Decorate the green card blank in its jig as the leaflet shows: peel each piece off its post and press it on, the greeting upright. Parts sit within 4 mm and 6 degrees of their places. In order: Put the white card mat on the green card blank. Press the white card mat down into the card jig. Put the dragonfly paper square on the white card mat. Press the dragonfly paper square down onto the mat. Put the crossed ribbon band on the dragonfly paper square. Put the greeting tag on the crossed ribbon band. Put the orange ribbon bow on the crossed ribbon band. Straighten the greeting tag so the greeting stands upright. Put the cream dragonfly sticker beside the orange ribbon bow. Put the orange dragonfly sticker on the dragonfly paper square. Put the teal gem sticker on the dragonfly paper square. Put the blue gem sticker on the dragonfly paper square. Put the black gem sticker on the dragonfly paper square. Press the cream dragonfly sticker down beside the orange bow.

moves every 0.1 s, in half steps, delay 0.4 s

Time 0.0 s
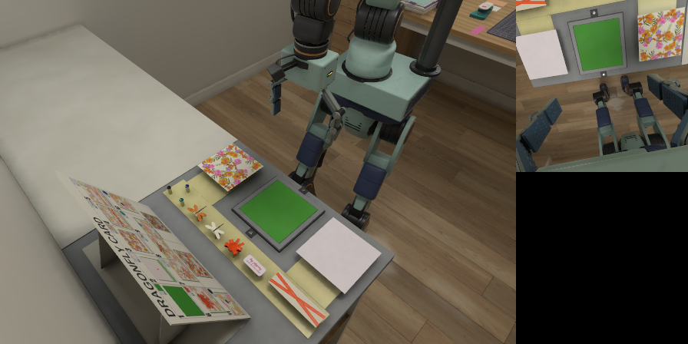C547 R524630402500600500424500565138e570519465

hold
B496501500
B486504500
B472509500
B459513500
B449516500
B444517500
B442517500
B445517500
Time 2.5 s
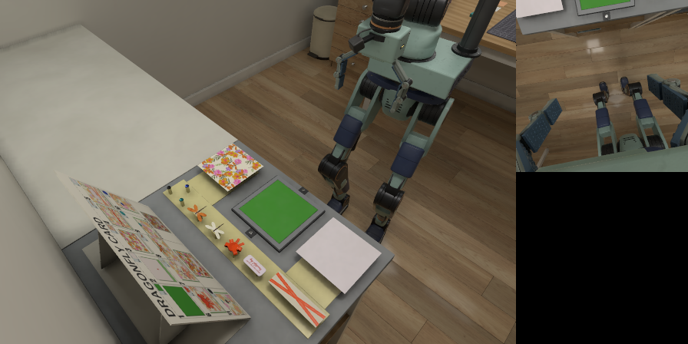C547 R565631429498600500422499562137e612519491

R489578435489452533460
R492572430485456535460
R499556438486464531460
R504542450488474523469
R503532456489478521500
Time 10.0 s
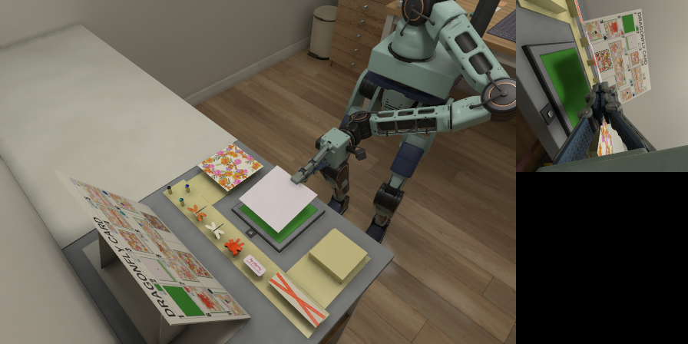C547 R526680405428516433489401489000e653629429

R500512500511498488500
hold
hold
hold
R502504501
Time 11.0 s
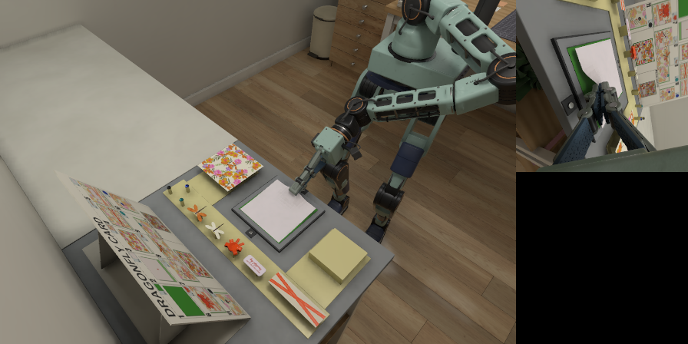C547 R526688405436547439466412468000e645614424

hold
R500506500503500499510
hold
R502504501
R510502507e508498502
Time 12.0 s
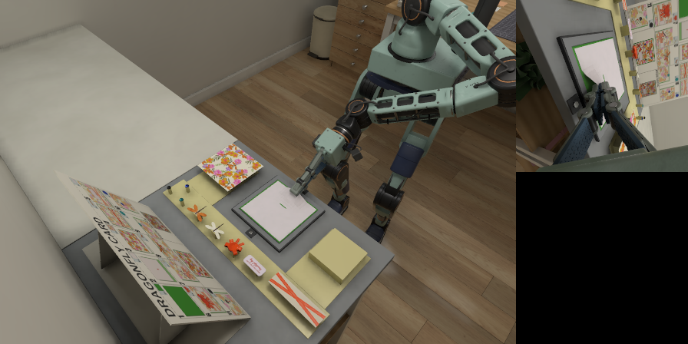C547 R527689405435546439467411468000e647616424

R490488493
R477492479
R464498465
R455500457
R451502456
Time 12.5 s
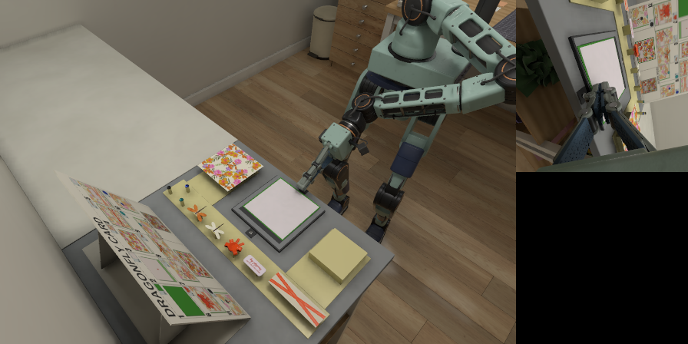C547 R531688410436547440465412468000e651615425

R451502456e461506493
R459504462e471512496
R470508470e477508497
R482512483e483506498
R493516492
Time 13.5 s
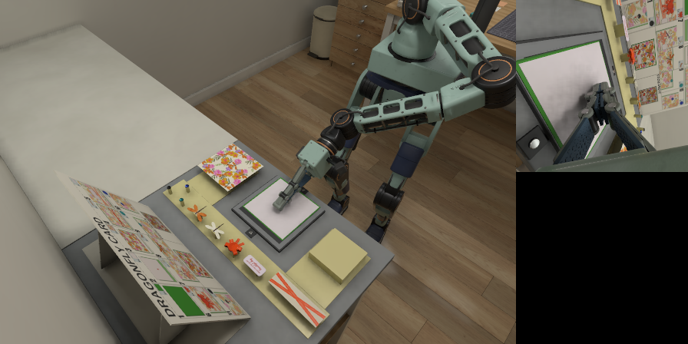C547 R514690394436548440465412468000e636615422

R501498503
R501484507503500499513
R496464537498500504500
R492450573492500507500
R482458601485498515500
R471468616480498521500e459582508
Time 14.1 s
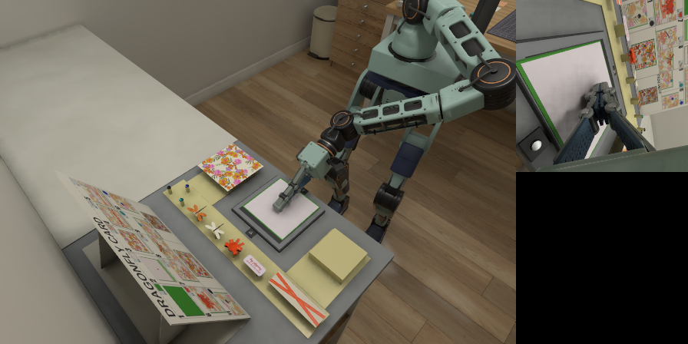C547 R514691394436547440466412468000e636616422

R467472628477500526500
R469472624475500525500e413572514
R470474623475500525500e390556518
R471476621477500526500e389562529
R478480595481498522500
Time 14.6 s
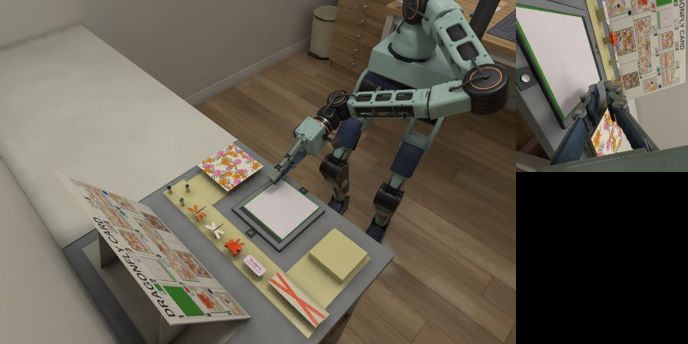C547 R510680418431532435477405478013e628628424

R485486569485498515500
R490492540
hold
R500498500499500502500
hold
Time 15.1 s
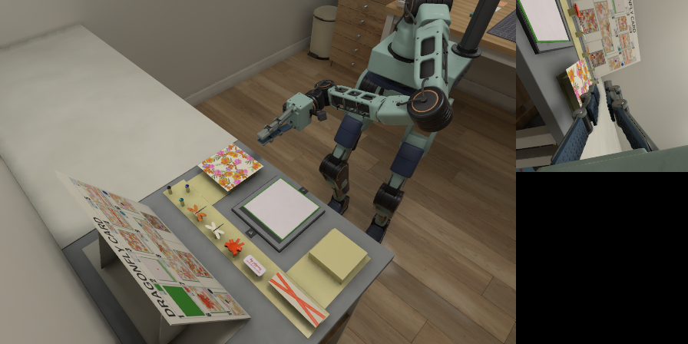C547 R504674446427506432496400496013e607640429

hold
R507506474506502494487
R516512445511502488500
R525516416516500483500
R527522403519500481500
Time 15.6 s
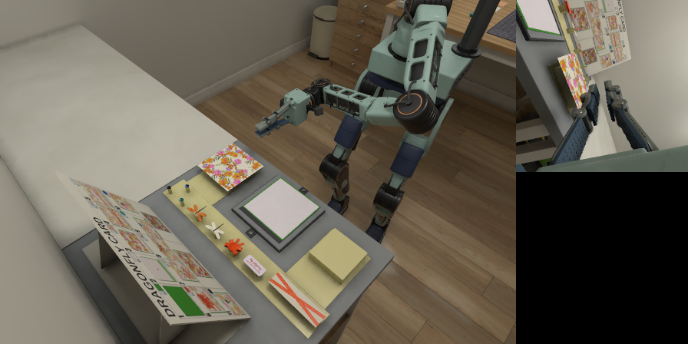C547 R503673451427500431500400500013e603643431

R531524392521500477500
R533524393522500476500
R534522391524500477500e577416487
R533522393523500478500e565420494
R528524402519500481500e542430498
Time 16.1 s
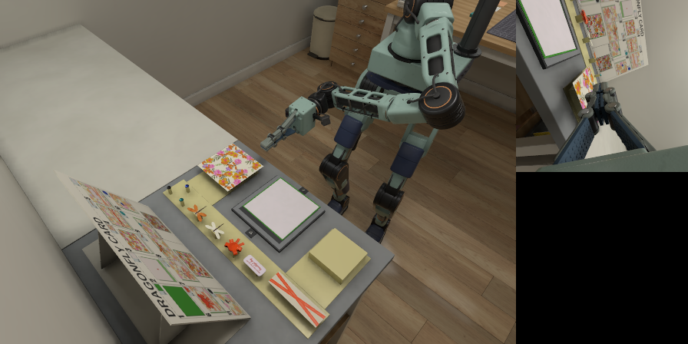C547 R508677431429519433486402487000e621628423

R520528420513502484500e525452500
R511528442507500490500
R504528463
R500524484
R499520493
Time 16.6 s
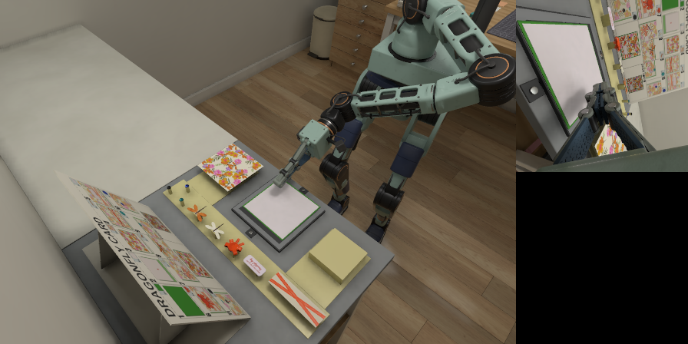C547 R515683406434543438469410470000e634612422

R501516498
R500512500
R500506500
hold
hold
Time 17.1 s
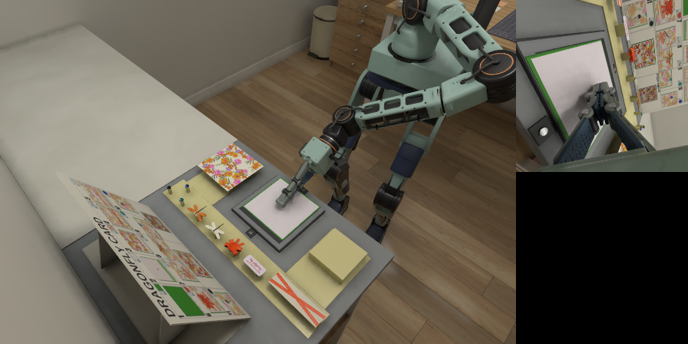C547 R516690396436548440465412467000e635612422

R497506496
R495506493
R491506491
R491506491
R491506491
R492506493
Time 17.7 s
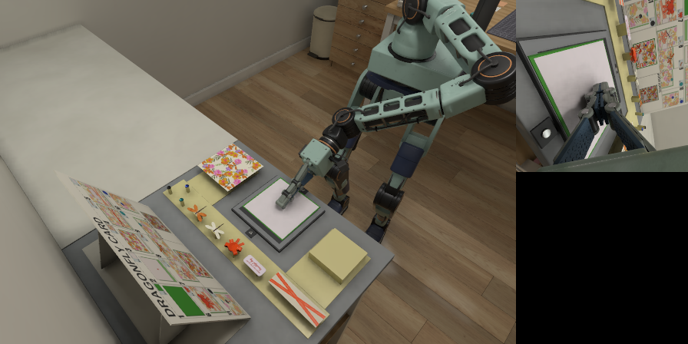C547 R516691396436547439466412468000e635612422

hold
hold
R498492499
R499478506500500500513
R495460538498502504500
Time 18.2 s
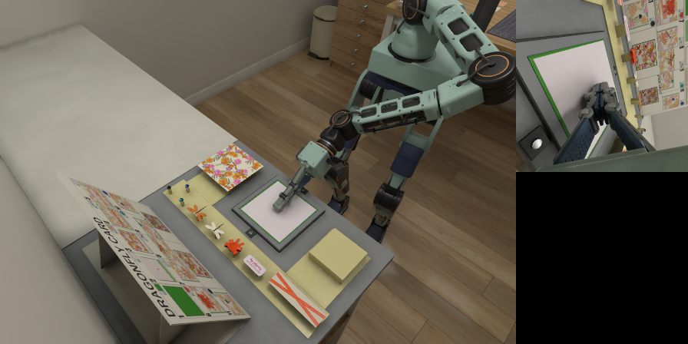C547 R514691394436547439466412468000e633612421

R491452575493500508500
R482458601485500515500e478546502
R473470617479500523500
R470474623475500525500
R468474626475500525500
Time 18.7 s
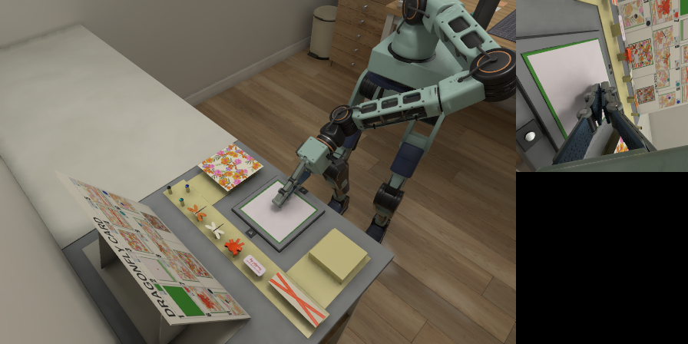C547 R514686397435547440466411468007e633609421

R468476626475498525500
R473478617477498526500
R479482598481500522500
R482486575485500515500
R490492540491500509500
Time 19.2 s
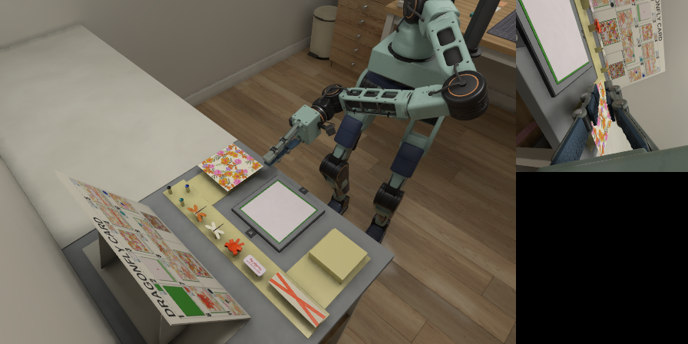C547 R508677428429523434483403485013e621627423

hold
hold
hold
R496522498
R492544493
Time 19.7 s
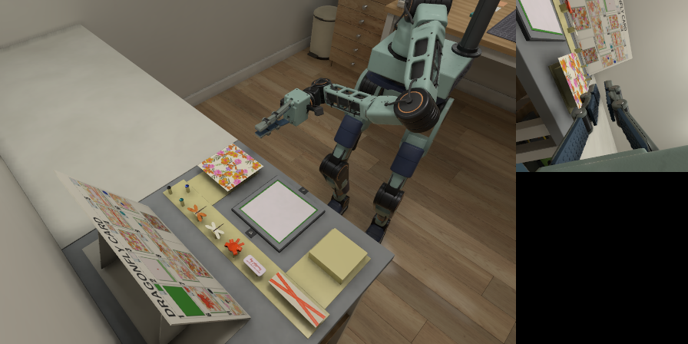C547 R503673451427501431500400499013e602642431

R488556493e479508509
R488556493e470502509
R486552488e479506509
R482548483e477502508
R475528475e470486504
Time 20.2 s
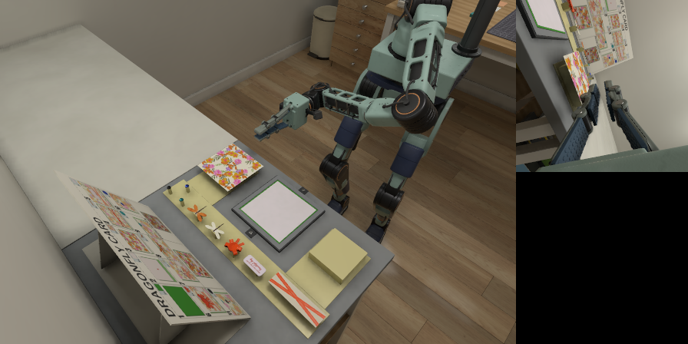C547 R502679450427500432500400500013e600644433

R469512469e476478498
R473502474501500498500
R482498483
R490498490
hold
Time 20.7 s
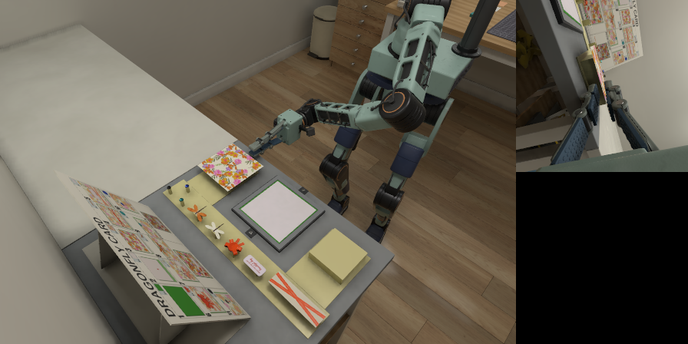C547 R496690445427499432501400500013e593642434

hold
R501500503500500500487
hold
hold
hold
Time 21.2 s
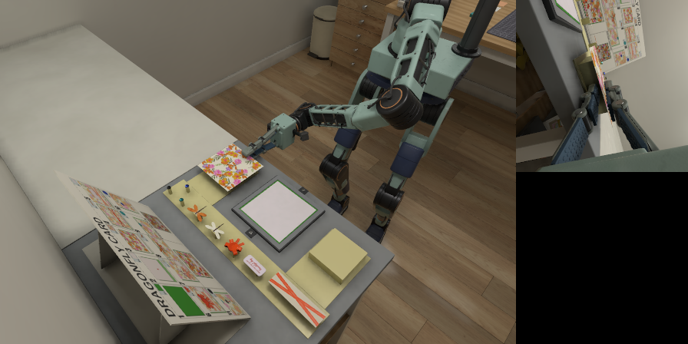C547 R492690442427500431500400500013e592641434

hold
hold
hold
hold
hold
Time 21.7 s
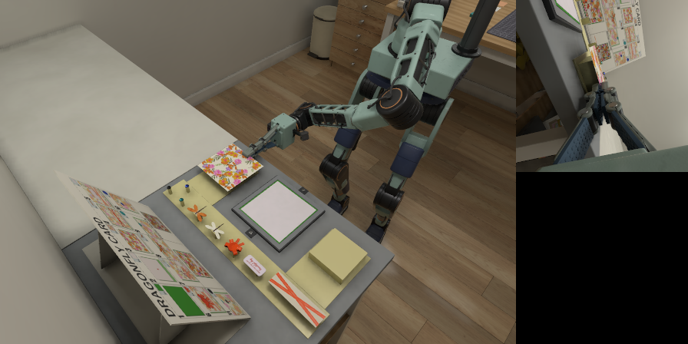C547 R492690442427500431500400500000e592641434

hold
hold
R502502501
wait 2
R502492501
R502478501
R506460494
R513454484
R535462460501500498500
R556474439502500496500
R567486427504500497500
R571494423504500497500
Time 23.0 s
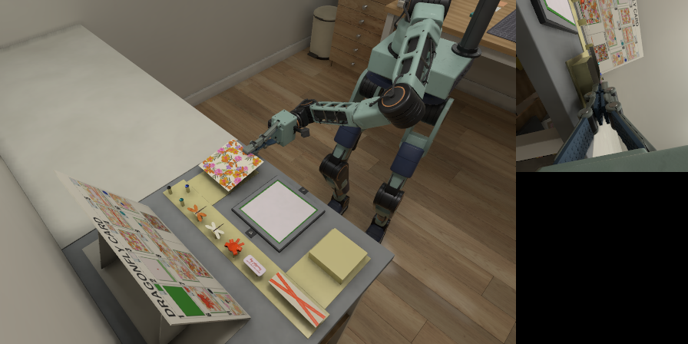C547 R493685442427500432500400500000e593639433

R572496421505500496500
R569496423
R567496427505498496500
R560498435
R546498452502500496500
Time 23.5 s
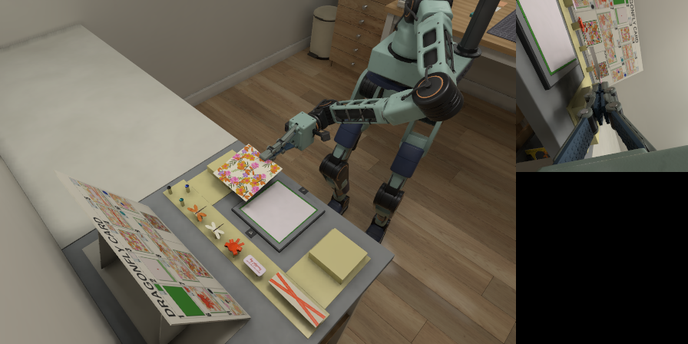C547 R509679424427504432497400497000e615622423

R532498465
R517498482501498498500
hold
hold
hold
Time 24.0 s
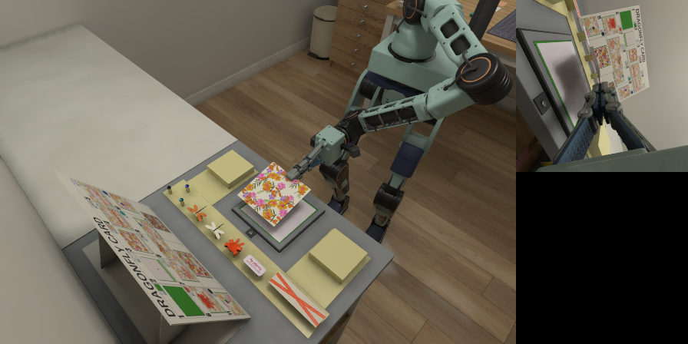C547 R524678407427508432494400494000e629611421

R498512499510500490500
R497526496521500477500
R497532496529500472500
R499534497531500469500
R500530500526500473500
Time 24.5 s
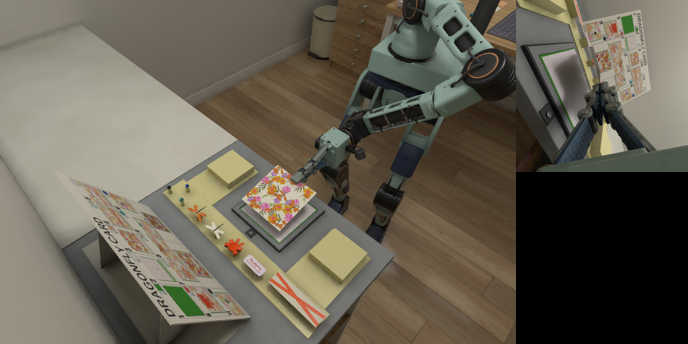C547 R526678405428509431493400494000e631610421

R500522500520500479500
R498512499511500488500
hold
hold
hold
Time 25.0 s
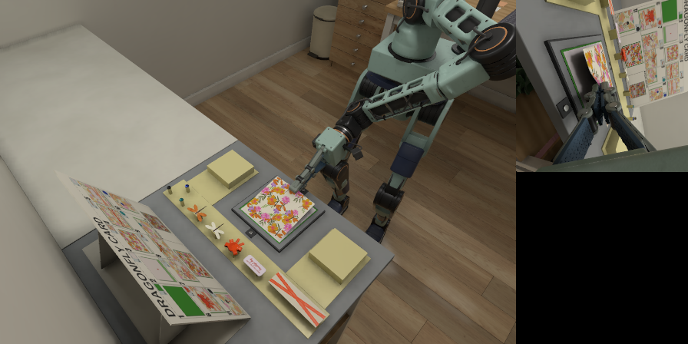C547 R525687405435543438469410470000e627592422

hold
R503502499
R504506497
R503510499
R502512501
hold
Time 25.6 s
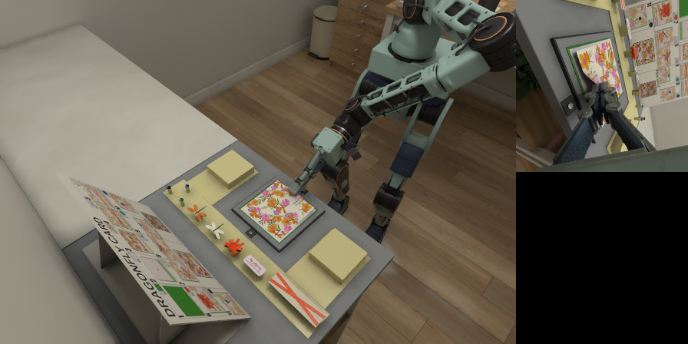C547 R525688404436547439465412468000e626591422

R500506500
hold
hold
R500500500500500500500
hold
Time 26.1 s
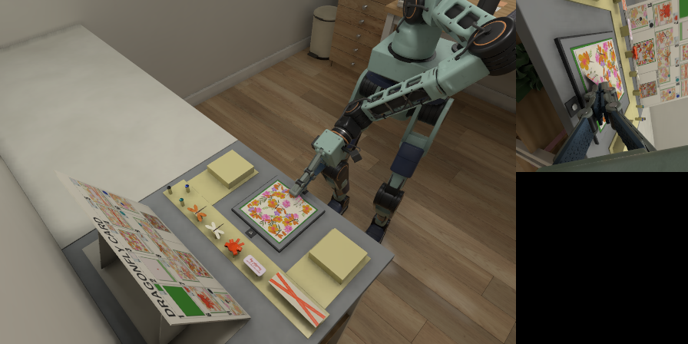C547 R526689404436546439466411468000e627593422

hold
hold
R500502500500500500510
hold
R500502500501500498507
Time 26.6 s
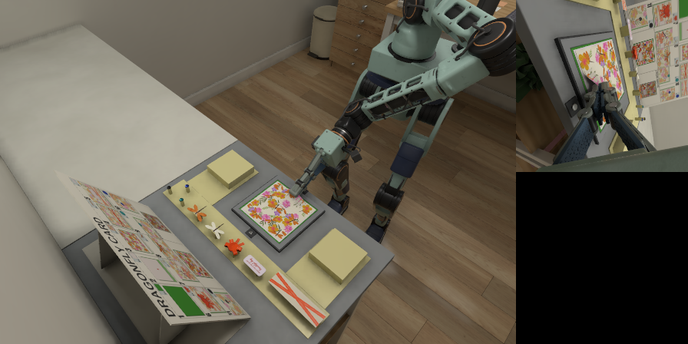C547 R526689404436546439467411468000e627593422

R498500499
hold
hold
hold
hold
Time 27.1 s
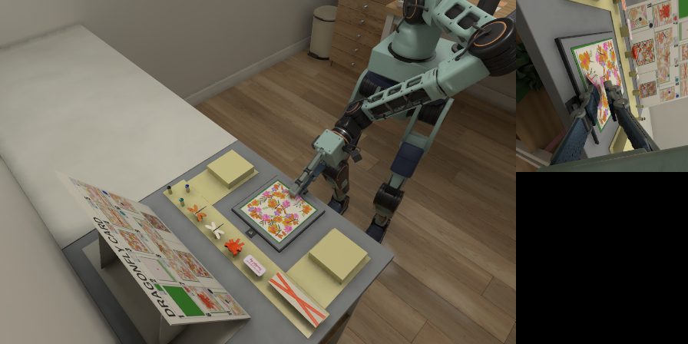C547 R526689404436546439466411468013e627593422

hold
R510500507501500498500
R518500517
R521498520
R519498519
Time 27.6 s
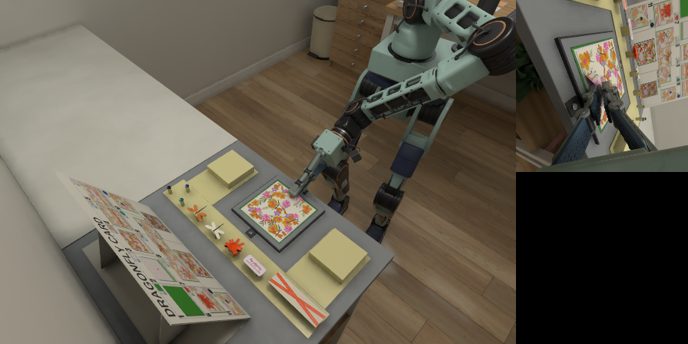C547 R526689404436547439466411468006e627593422

R516494513
R506492506502500501494
R492490493
R478492481
R465496468
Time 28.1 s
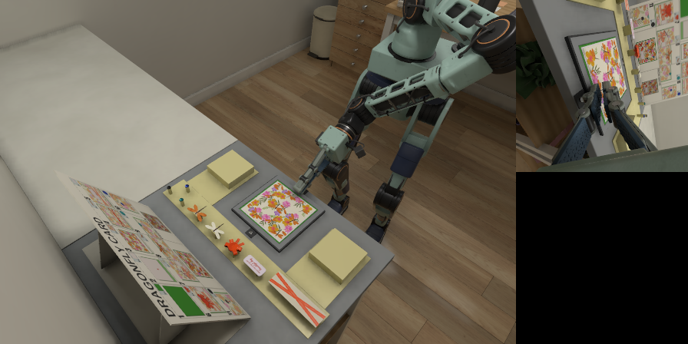C547 R530689409436547439465412468006e629592422

R457500458
R453502456
R452502458
R461504463
R471506473
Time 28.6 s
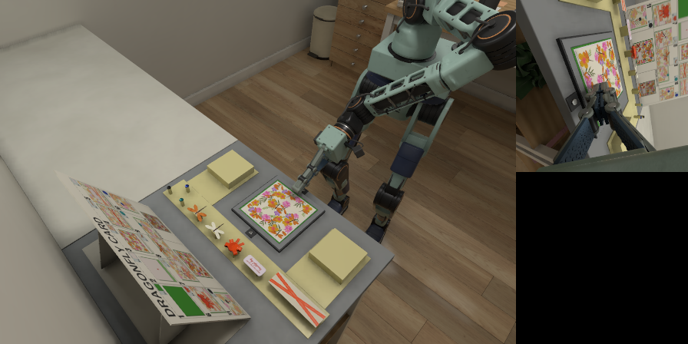C547 R526687405436547439466412467000e627590422

R484512487
R492516493
R499518497
R500516500
hold
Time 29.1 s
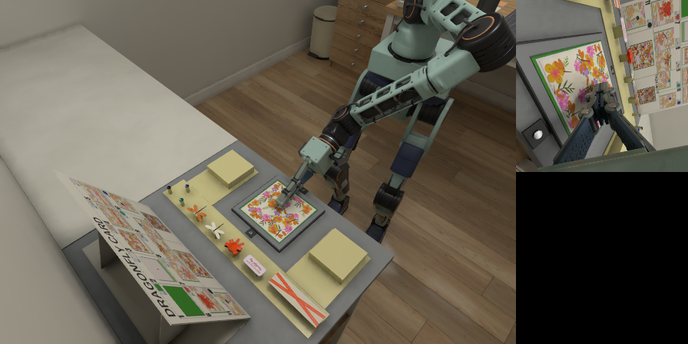C547 R515688394436547439466412467000e619592422

R502510501
hold
hold
R502498501
R503484499503500495500
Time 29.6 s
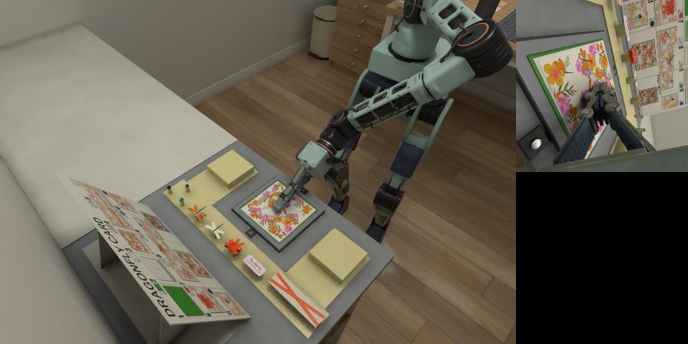C547 R514691394436547439466412468000e618594422

R512466491513500484500
R522456485526502473500
R527458480531500469500
R528468481531500469500
R530472482529500468500
